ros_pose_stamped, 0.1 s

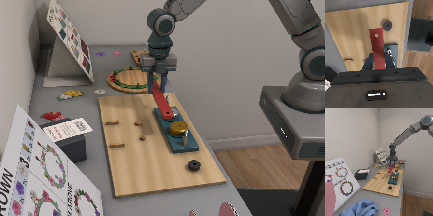R 586 16 102, 0 -1 -100, -98 -20 0, 32. Camera 639 969 586, -7 -86 -50, -100 4 7
pose: {position: {x: 0.5857, y: 0.0164, z: 0.1024}, orientation: {x: 0.774, y: -0.633, z: 0.003, w: 0.001}}
gripper: {position: 0.0315}

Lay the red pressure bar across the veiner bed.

pose: {position: {x: 0.5557, y: 0.0484, z: 0.1093}, orientation: {x: 0.775, y: -0.632, z: 0.001, w: 0.001}}
gripper: {position: 0.0200}
